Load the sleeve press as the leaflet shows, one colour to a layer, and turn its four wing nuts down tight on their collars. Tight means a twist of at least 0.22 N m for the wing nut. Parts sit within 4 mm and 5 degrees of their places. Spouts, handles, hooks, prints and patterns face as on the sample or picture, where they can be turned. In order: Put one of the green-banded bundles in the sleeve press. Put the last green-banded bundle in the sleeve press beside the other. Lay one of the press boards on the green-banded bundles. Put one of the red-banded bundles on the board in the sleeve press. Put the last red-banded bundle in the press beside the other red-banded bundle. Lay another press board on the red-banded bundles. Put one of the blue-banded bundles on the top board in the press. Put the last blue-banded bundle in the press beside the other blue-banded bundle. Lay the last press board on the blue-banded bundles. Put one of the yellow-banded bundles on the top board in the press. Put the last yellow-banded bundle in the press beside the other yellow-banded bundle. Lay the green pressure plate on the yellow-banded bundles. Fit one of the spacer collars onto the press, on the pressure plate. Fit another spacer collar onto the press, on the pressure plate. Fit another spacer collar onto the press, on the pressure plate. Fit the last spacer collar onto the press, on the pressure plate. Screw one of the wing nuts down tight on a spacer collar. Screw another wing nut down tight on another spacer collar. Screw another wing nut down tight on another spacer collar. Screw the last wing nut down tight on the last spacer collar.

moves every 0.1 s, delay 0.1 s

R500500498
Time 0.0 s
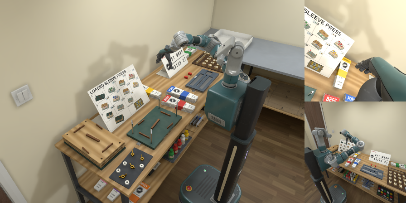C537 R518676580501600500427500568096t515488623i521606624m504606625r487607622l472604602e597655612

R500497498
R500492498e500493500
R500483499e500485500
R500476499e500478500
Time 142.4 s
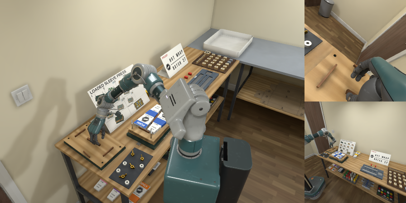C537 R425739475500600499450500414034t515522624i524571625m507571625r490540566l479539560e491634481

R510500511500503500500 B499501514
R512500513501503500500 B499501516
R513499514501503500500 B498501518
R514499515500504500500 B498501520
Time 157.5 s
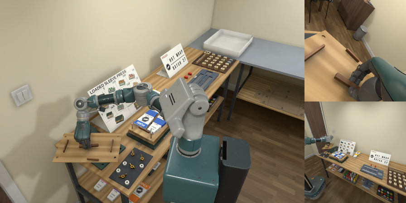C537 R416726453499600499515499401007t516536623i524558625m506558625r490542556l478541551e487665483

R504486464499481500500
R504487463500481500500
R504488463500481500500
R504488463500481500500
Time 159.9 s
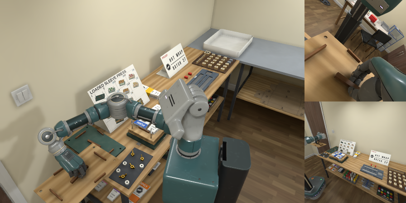C537 R419714404502600498588497453007t516536623i524558625m506558624r490543556l478541551e463660455

hold
B500499500
B498496500
B496490500
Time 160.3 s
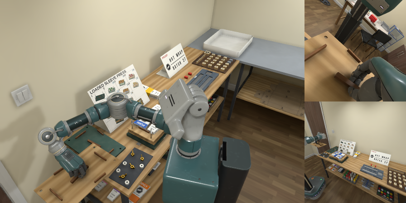C537 R419714404502600498588497452007t516536623i524558625m506558624r490543556l478541551e463660455

B494483500
R502498500 B492477500
B489472500
B487467500
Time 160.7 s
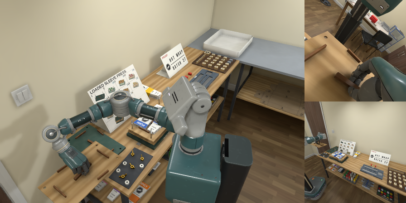C537 R424714410502600498588497452007t516536623i524558625m506558624r490543556l478541551e468660463

B486462500
B484458500
B482454500
B481450500
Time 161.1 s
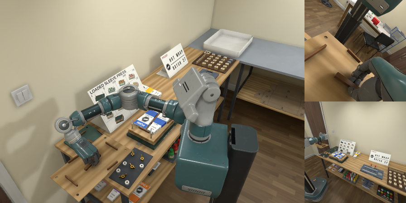C537 R433714424502600498588497453007t516536623i524558625m506558624r490543556l478541551e478660477

B480446500
B479443501
B478441501
B477439501
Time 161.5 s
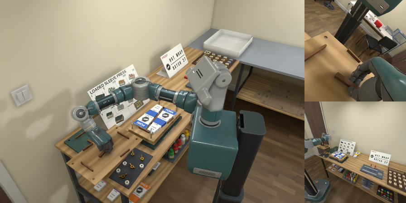C537 R447714443502600498588497453007t516536623i524558625m506558624r490543556l478541551e492660497

B476438500
B476437500
B476438500
Ri498491497m500492497 B476438500
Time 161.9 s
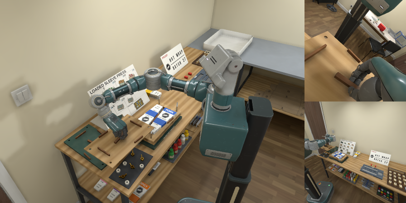C537 R462713466502600498588497453007t516536623i524558625m506558624r490543556l478541551e507660520

B477439500
B478439501
B478442501
B479444500
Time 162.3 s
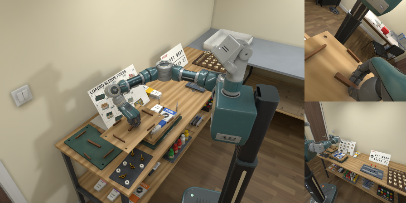C537 R477713488502600498588497453007t516536623i523558625m507558625r490543556l478541551e522660541

B480448500
B482451500
B483455500
B485460500
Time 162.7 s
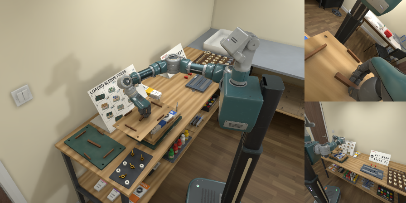C537 R490713506502600498588497453007t516536623i523558625m507558625r490543556l478541551e534660559

B486465500
B488470501
B490474500
B493480500
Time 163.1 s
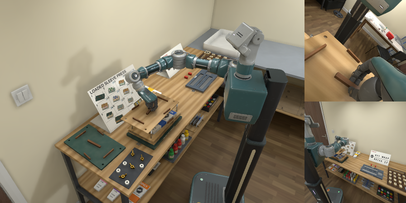C537 R499714518502600498588497453007t516536623i523558625m507558625r490543556l478541551e542660570

B495486500
B497492500
hold
hold
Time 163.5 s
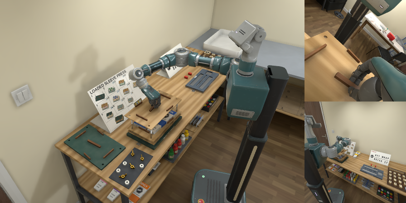C537 R502714523502600498588497453007t516536623i523558625m507558625r490543556l478541551e545660574

hold
hold
hold
hold
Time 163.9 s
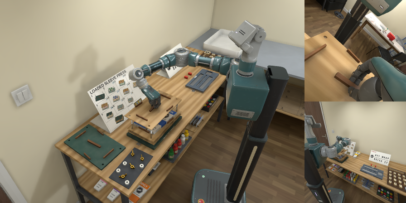C537 R502714523502600498588497453007t516536623i523558625m507558625r490543556l478541551e545660574

hold
hold
R504506502
R506513504499499499500
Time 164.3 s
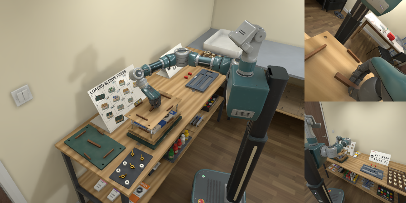C537 R502714523502600498588498453007t516536623i523558625m507558625r490543556l478541551e545660575

R507517505
R505515503499499499500
R503508501
hold
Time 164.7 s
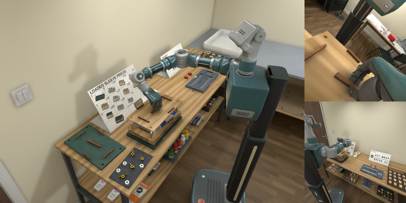C537 R504720525503600496589496454007t516536623i523558625m507558625r490543556l478541551e546664576

hold
hold
hold
R501500498
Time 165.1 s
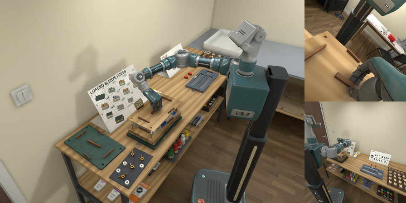C537 R504720525503600496589496454007t516536623i523558625m507558625r490543556l478541551e546664576

R501502498
R501504498
R501506499
R501506499
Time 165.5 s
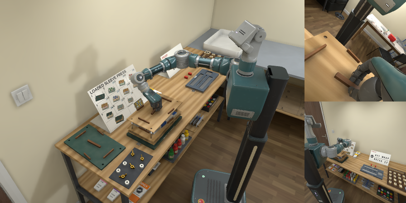C537 R504722525503600496589496454007t516536623i523558625m507558625r490543556l478541551e546665576

R501506499
Rt501516494m499491495
hold
hold
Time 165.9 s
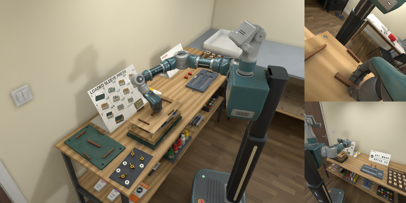C537 R504724525503600496589496454007t516536623i523558625m506557624r490543556l478541551e546666576

hold
R501499499
R501504499501499501500
R501511499
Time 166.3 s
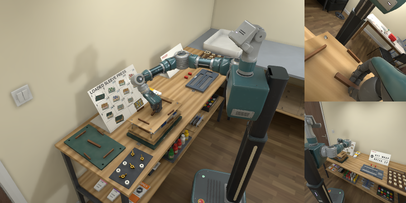C537 R504725525503600497589496454007t516536623i523558625m506557624r490543556l478541551e546666576

R501518498502499500500
R501522498
R501520499502499500500
R501515500
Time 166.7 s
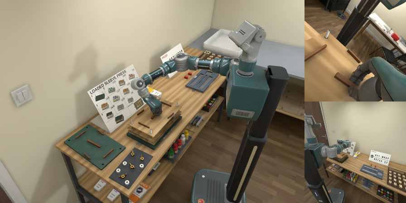C537 R504733525503600499589497455007t516536623i523558625m506557624r490543556l478541551e545669574

R501507499
hold
R501499499
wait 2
R501500499t500508497i499496498m500496498
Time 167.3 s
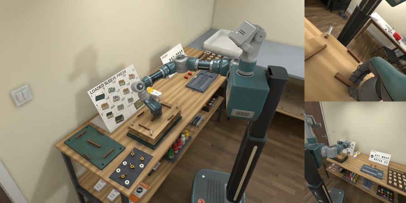C537 R504735525503600499590497456008t516535623i523558625m507558624r490543556l478541551e545670574

Rt500499500i500499500m500499500
R501492499i500501500m500501500
R502483500t500499500i500502500m500502500
R508476508t500499500i500503500m500502500
R518476519499500500500t500494500i500506500m500507500r500499502l500499501
R528485531t499488500i500511500m500512500r500497504l500499503
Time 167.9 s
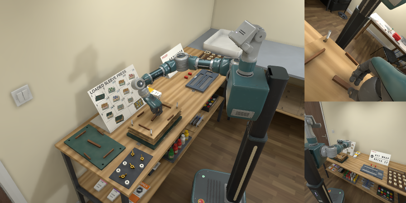C537 R506728528502600499590497456012t516533623i523561625m507560625r490543556l478541551e548666579

R533496539499501501500t499484501i500515501m500516501r500498506l501497504
R533504544499503501500t499482501i500518501m500518501r500500504l501499505
R529505547498505501500t500482500i500518500m500518500r500500503
R522504549498510501500t500483500i500516499m500517500r500500502l500500503
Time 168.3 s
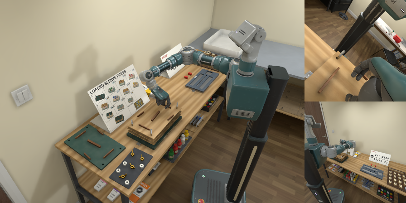C537 R518727544501600497588498453051t515514625i523580626m507580626r490541562l479539556e563666597

R515504551499514501500r500500502
R509503552499517500500r500500502l500500502
R505503550499519500500r500500502
R501503547499520501500e525498515
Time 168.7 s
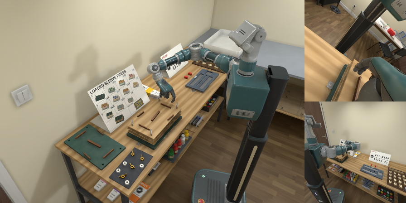C537 R524728566499600495577498437078t515500624i523593625m507594625r490541565l478539559e577666608

R499504544500519501500e523496512
R497503542500519501500
R496502540500519501500
R495502540500519502500
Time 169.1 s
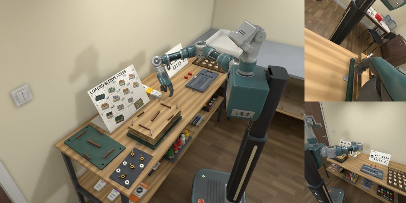C537 R523730584496600495557498418079t515500624i523593625m507594625r490541566l478539560e585665613

R495502539500519502500
R494502538500519502500
R494502537501519501500
R493502536501519501500
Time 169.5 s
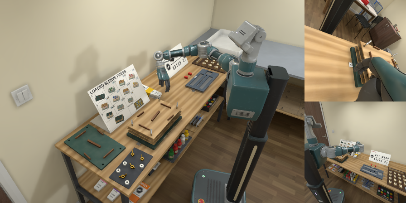C537 R520731601493600496533498406079t515500624i523593625m507594625r490541566l478539560e589666614

R492502535501519501500
R492502533500519502500
R491502531500519502500
R490502529501520502500
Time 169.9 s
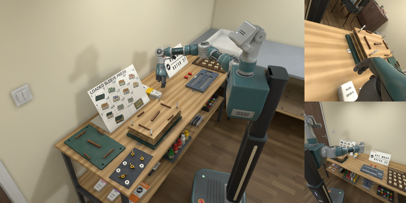C537 R516732615490599498506498400079t515500624i523593625m507594625r490541566l478539560e589667614

R488502526501519501500
R486501522501519501500
R484501517501519501500
R479501507501519502500
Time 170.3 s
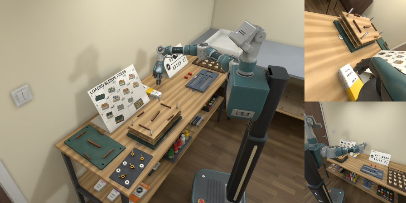C537 R510733627489599502479499402079t515500624i523593625m507594625r490541566l478539560e586669613

R474502497501519502500
R469504486502519501500
R468508480502517501500
R476516482501512501500
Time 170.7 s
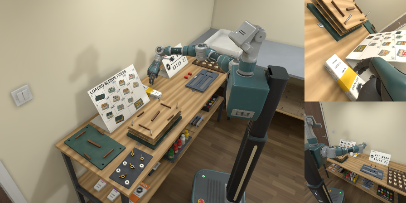C537 R499735625489599506453500412079t515500624i523593625m507594625r490541566l478539560e584670611

R488523490500506501500
R497523496
R501517498501501501500
R502508498
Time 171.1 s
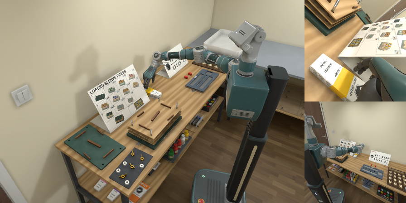C537 R494744622489599507446500416079t515500624i523593625m507594625r490541566l478539560e581674609

hold
R501499498
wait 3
R501498498
hold
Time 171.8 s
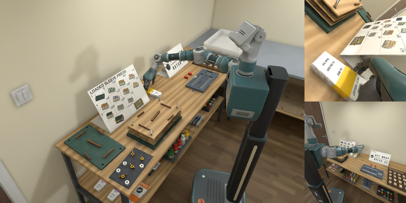C537 R494745622488599508446500416079t515500624i523593625m507594625r490541566l478539560e581674609

R501498498
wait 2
R498502495t500501500m500499500
R496506492
R497510492
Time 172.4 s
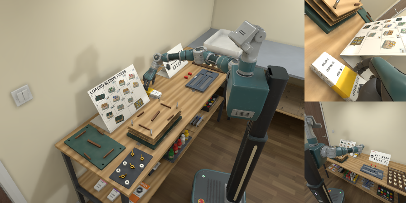C537 R493746621488599508446500416078t515500624i523593625m507593625r490541566l478539560e580675609

R499511495
R501510498
R501508498
R501504498500500500500
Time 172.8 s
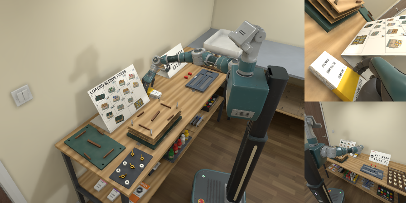C537 R492750619488599508446500416078t515501624i523593625m507593625r490541566l478539560e579677608

hold
hold
Rt500503500i500496500m500497500
R501500499t500509500i500490500m500492500
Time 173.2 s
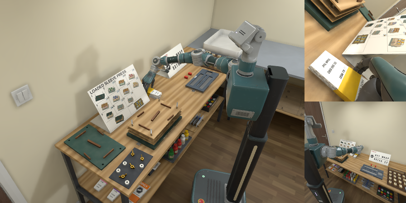C537 R492751619488599508446500416076t515501624i523592625m507592625r490541566l478539560e579677607

Rt500512500i500487500m500488500
Rt500512500i500488500m500502500
Rt500504500i500499500m500499499
Rt501513500i500495500m500494499r500500498l501500498
Rt501522498i499490499m499488498r500500497
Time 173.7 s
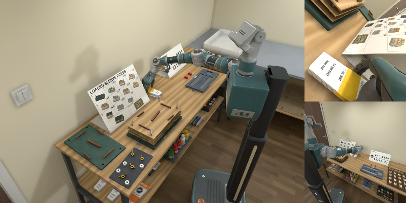C537 R492751619488599508446500416065t515507624i524585625m507588625r490541566l478539559e579678607

R501498498t501524498i499488500r500500497l501500497
R501490498t501525497i499487499m499488498r500500497
R502480498r500500497l501500497
R508467498500499500500r500500497e512481509
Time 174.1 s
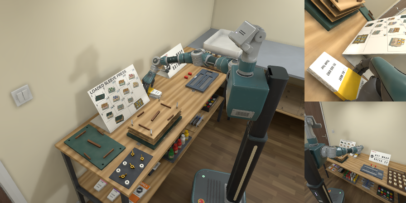C537 R492750619489599508446500416063t515508625i523585625m506587625r490541562l479539556e580676608

R516461498500498500500i499487499r500500497l500500498
R532466498500497500500r500501497l500500498
R547479498500495500500
R555487498500494500500r500501498l500501498
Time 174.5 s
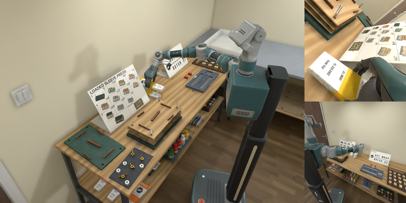C537 R501737619488599508449501414062t515508625i523584625m506587625r490541558l479539553e594667616

R555489496500492500500
R552489491499489500500
R546488487499485500500r499501499l500501499
R533487483500482500500
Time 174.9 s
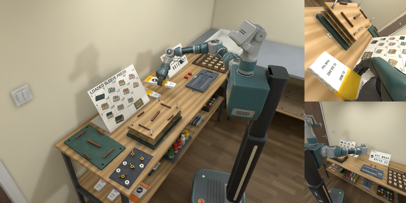C537 R523732617487599506460500408062t515508625i523584625m506587625r490541557l479540552e613664620

R520487480500481500500
R508488478500481500500
R501488477500480499500
R496489476500480499500
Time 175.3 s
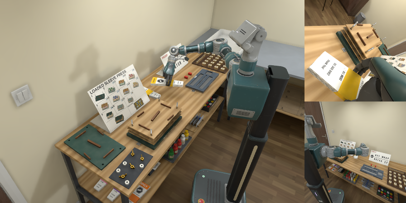C537 R530728610486599502485500401062t515508625i523584625m506587625r490542556l478541551e613663620

R493489476500481500500
R490489476499481500500
R489488475499480500500e471496496
R487489475500480500500e469495494
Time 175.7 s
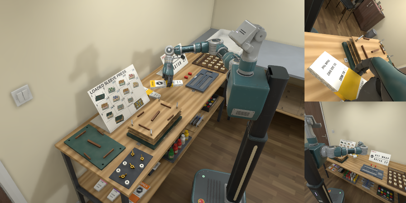C537 R527723600486599498513500401062t515508625i523584625m506587625r490542556l478541551e603663619

R485488475501481500500e468499492
R485489473500481500500e468499491
R485490471500481500500e466500489
R484489469500481500500e465500487
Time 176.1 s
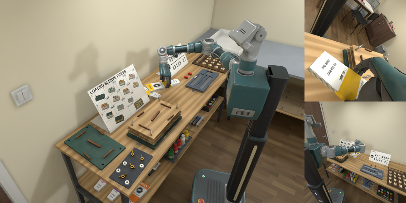C537 R521720590487599494540500408062t515508625i523584625m506587625r490542556l478541551e591662615

R482488466500481500500e465497485
R481489462500481500500
R480487458500481500500
R479486453500483500500
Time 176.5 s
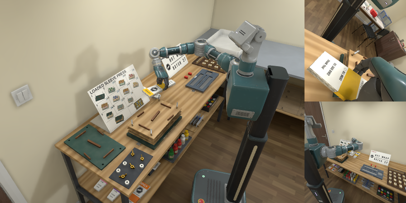C537 R513715575490599491563499423062t515508625i523584625m506587625r490542556l478541551e576661608

R480488450500485500500
R481489448500488501500
R481490447500491501500
R482493447500493501500
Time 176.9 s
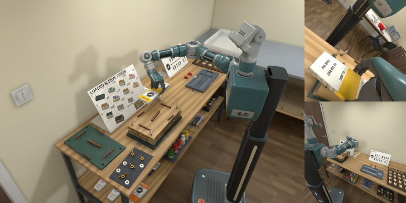C537 R505711555491599489577500437062t515508625i523584625m506587625r490542556l478541551e561659596

R483498449500494500500
R487512458500496500500
R491525469500497500500
R496535484
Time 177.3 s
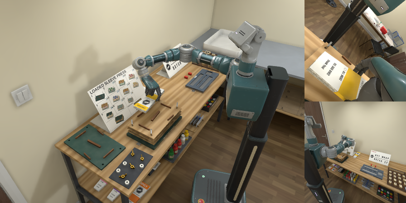C537 R498713536493599489582499443062t515508625i523584625m506587625r490542556l478541551e551662584

R499535493m501488499r500501500l500501500
R500528499
R501518499
R501509499
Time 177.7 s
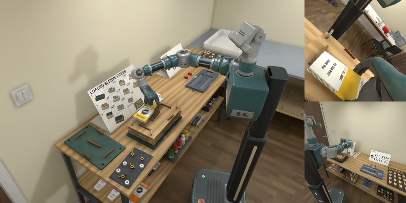C537 R497726534493599488583499444062t515508625i524584625m507587626r490543556l478542551e550668582

hold
hold
hold
R501501499498500501500
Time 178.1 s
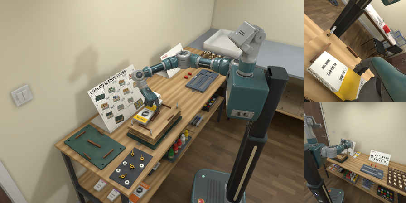C537 R497727534493599488583500444062t515508625i524584625m507587626r490543556l478542551e550668582

R501503499497500502500
R502507499497501502500
R502508499497501501500
R501508499
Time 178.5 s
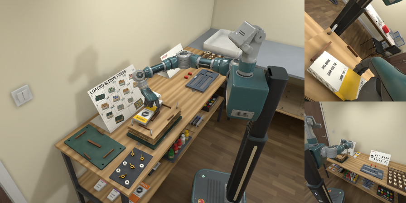C537 R497729534491598485582499443062t515508625i524584625m507587626r490543556l478542551e551670584

R500506499
R501503499
hold
hold
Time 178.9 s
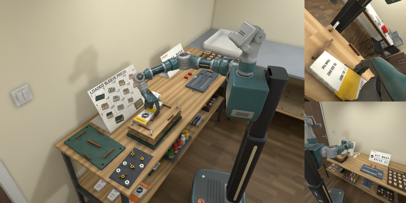C537 R497732534491598484582498443062t515508625i524584625m507587626r490543556l478542551e551671584

hold
R501500499t501519499i499490500m499491499
R501501499t500506500i500497500m500497500
Rt500499500i500501500m500501500
R501499498t500499500i500501500
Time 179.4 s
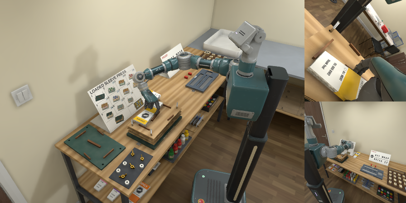C537 R497732534491598484582498443064t515507625i524585625m507587626r490543556l478542551e551671584

R501491498t500499500i500502500m500502500
R502481500t500499500i500503500m500503500
R506469506500501501500t500495500i500507500m500506500r500499502l500499501
R512465514t500495500r500497503l501498503
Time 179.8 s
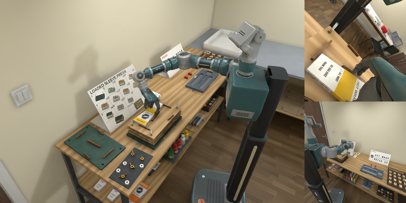C537 R498727534491598484582498443069t515505625i524588625m507590626r490543556l478542551e553668586

R523476526500503500500i500504500r500497504l501498506e524486529
R532493537500504499500r500499506l500500504e533494535
R537505544501504499500l500500502e540500537
R535508545501505499500m499500500r500500502l500500502e540500533
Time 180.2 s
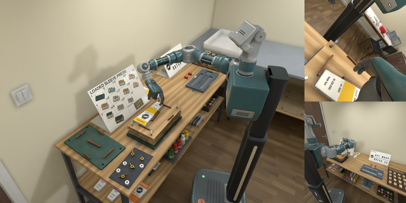C537 R507720547490598484579499439078t515500625i524593625m507594626r490540562l478540556e565665600

R530508546501507499500r500500502
R525508549500510499500r500500502
R519509552501514500500r500500502l501500501
R514508554501516500500
